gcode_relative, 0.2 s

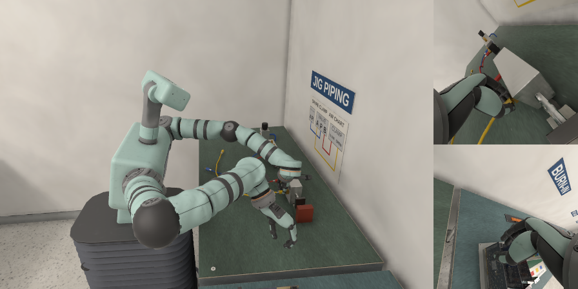R 490 -365 214, 0 0 -100, 71 -70 0, 25, tips 13 20 105, 17 58 105, 3 58 105. L 618 59 55, -1 -1 -100, 4 -100 1, 8, tips 11 -29 104, 16 -50 105, 3 -50 104. Base. Camera 316 -907 781, 2 90 -44, 100 -5 -5

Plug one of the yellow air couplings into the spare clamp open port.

T1 G91 G1 X0.4 Y-0.1 Z-0.2 A0.0 B0.0 C0.0 S24.4
T2 G91 G1 X-1.9 Y-0.1 Z-0.3 A0.0 B0.1 C0.3 S0.0
T2 M100 (thumb) -5.5 17.5 6.9
T2 M100 (index) -0.1 -12.1 4.5
T2 M100 (middle) -0.3 -6.5 2.9
